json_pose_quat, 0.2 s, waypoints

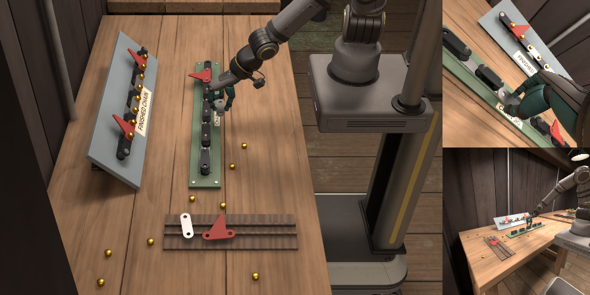R 444 161 77, 0 1 -100, 100 -2 0, 9, tips 13 24 105, 13 54 106, 6 37 53. Base. Camera 448 1321 984, 0 -74 -67, -100 0 0
{"arm": {"position": [0.444, 0.161, 0.077], "rotation": [0.002, -0.715, -0.699, -0.002], "gripper": 0.009, "thumb": [0.013, 0.024, 0.105], "index": [0.013, 0.054, 0.106], "middle": [0.006, 0.037, 0.053]}, "base": [0.000, 0.000, 0.000]}

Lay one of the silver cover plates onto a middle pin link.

{"arm": {"position": [0.469, 0.099, 0.075], "rotation": [0.002, -0.717, -0.697, -0.002], "gripper": 0.000, "thumb": [0.014, 0.038, 0.100], "index": [0.015, 0.041, 0.101]}}
